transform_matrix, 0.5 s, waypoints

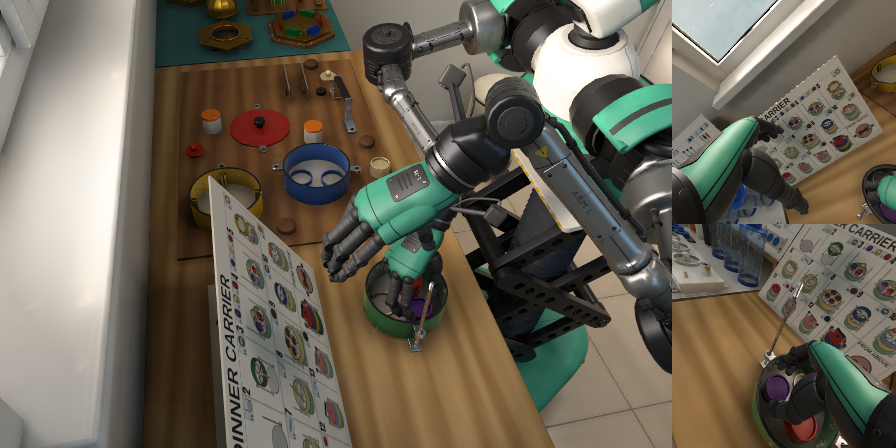R 392 248 49, -13 24 -96, 88 48 0, 46, tips 14 15 124, 24 76 126, 6 76 125, -10 42 58, -22 41 52. L 505 334 315, 0 0 -100, -100 0 0, 96, tips 15 12 123, 21 -106 124, 4 -106 125, -13 -107 122, -28 -104 102. Base. Camera 646 716 802, -15 -66 -74, -98 19 2
right matrix: -0.463 0.876 -0.134 0.392 0.842 0.482 0.242 0.248 0.277 -0.001 -0.961 0.049; gripper: 0.046; thumb: 0.014 0.015 0.124; index: 0.024 0.076 0.126; middle: 0.006 0.076 0.125; ring: -0.010 0.042 0.058; little: -0.022 0.041 0.052
left matrix: 0.000 -1.000 -0.001 0.505 -1.000 0.000 0.000 0.334 0.000 0.001 -1.000 0.315; gripper: 0.096; thumb: 0.015 0.012 0.123; index: 0.021 -0.106 0.124; middle: 0.004 -0.106 0.125; ring: -0.013 -0.107 0.122; little: -0.028 -0.104 0.102
base: 0.000 0.000 0.000

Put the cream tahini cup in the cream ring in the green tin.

right matrix: -0.464 0.876 -0.133 0.385 0.842 0.482 0.241 0.236 0.275 0.000 -0.961 0.160; gripper: 0.047; thumb: 0.015 0.016 0.124; index: 0.024 0.078 0.126; middle: 0.006 0.078 0.125; ring: -0.010 0.040 0.063; little: -0.022 0.039 0.058
base: 0.000 -0.001 0.000
